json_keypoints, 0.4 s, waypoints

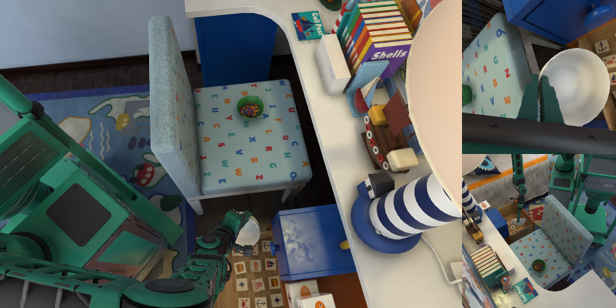R 581 427 539, 2 64 -77, 19 -75 -63, 5. Camera 668 239 1544, -25 31 -92, 79 62 -1
{"arm": {"points": [578.4, 350.1, 630.5, 578.7, 436.7, 546.6, 583.4, 417.8, 530.8]}}

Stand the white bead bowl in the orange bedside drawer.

{"arm": {"points": [617.7, 287.8, 548.2, 645.5, 336.2, 441.5, 647.0, 317.2, 435.2]}}
